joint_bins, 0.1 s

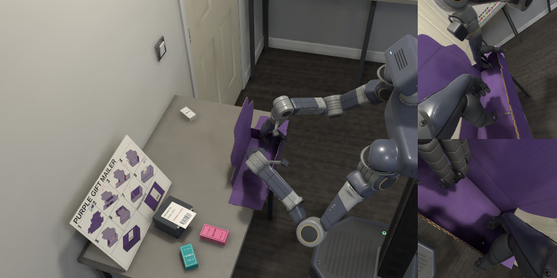R joints 12 47 -50 86 21 -108 35, 491 -88 904, -35 -16 -92, 93 0 -36, 81, tips 14 -5 125, 20 90 126, 6 93 125, -14 89 122, -28 92 108. L joints 42 52 -64 87 76 -74 -44, 512 92 933, 9 -10 -99, -28 95 -12, 48, tips 15 -15 125, 21 -78 126, 4 -77 125, -12 -78 122, -27 -79 109. Torso joints 587. Base. Camera 172 1191 2377, 30 -60 -74, -93 -35 -9

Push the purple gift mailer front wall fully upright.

128 128 128 128 128 128 128 176 128 125 127 128 130 128 128 129 128 128 128 128 128 128 128 140 120 133 131 133 129 136 105 128 121 127 128 131 127 129 130 128 128 128 128 128 128 128 128 128 128 128
